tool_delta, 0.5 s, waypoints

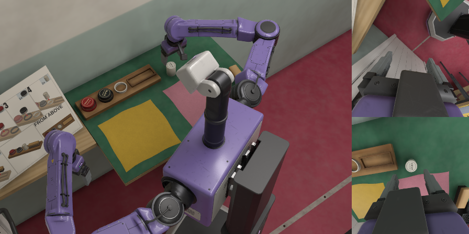R -45 1426 1281, -11 98 16, 82 0 57, 69. L -369 1364 699, 0 100 0, 93 0 -36, 94. Base. Camera 2368, -2 82 57, 100 2 0

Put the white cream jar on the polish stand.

R495501579500500500500 L500500500500500500500
